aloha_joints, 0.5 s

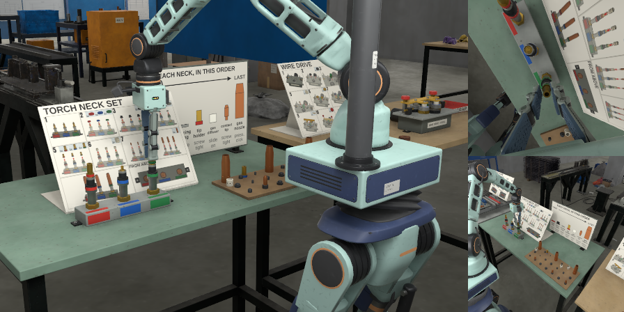R joints -45 45 -27 88 24 53 110, 527 255 155, 0 0 -100, 98 -17 0, 21. Torso joints 430. Base. Camera -822 1045 586, 75 -60 -28, -62 -78 0
[-0.794, 0.780, -0.477, 1.534, 0.419, 0.924, 1.926, 0.15, 0.430, 0.000, 0.000, 0.000]

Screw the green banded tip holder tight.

[-0.642, 0.740, -0.247, 1.536, 0.209, 0.885, 1.087, 0.15, 0.430, 0.000, 0.000, 0.000]
